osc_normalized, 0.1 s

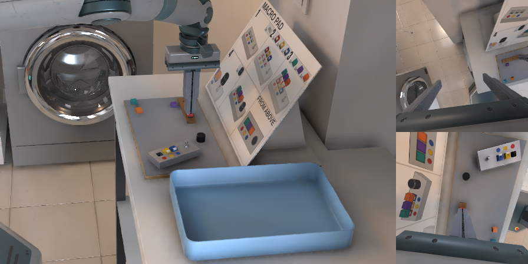R 704 -29 43, 1 0 -100, -99 -14 -1, 2. L 690 312 230, 0 0 -100, 0 -100 0, 128. Camera 539 -1495 868, 11 85 -52, 99 -10 5

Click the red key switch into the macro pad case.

[0.000, 0.001, 0.012, 0.000, 0.000, 0.000, 0.99, 0.000, 0.000, 0.000, 0.000, 0.000, 0.000, -1.00]
